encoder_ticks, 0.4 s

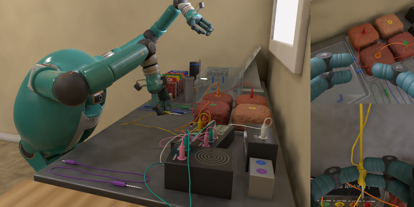R joints 106 64 -51 112 85 -100 -19, 527 -146 73, 27 5 -96, 0 100 5, 4, tips 0 -12 130, 12 9 131, -12 10 131. L joints 145 92 -75 89 -72 75 -83, 598 289 349, 66 -35 -67, -47 -88 0, 22, tips 0 20 130, 12 -19 131, -12 -20 131. Torso joints 353. Base. Camera 803 -980 346, -34 91 -26, 94 34 -1
3258,2780,1471,3327,3011,915,1832,4,0,-12,130,12,9,131,-12,10,131,3696,3093,1199,3057,1230,2904,1101,22,0,20,130,12,-19,131,-12,-20,131,353,0,0,2048

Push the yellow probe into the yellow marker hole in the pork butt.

3325,2716,1414,3327,2859,918,1685,0,0,8,115,12,-7,120,-12,-8,120,3696,3093,1199,3057,1230,2904,1101,22,0,21,129,12,-20,131,-12,-19,130,353,0,0,2048
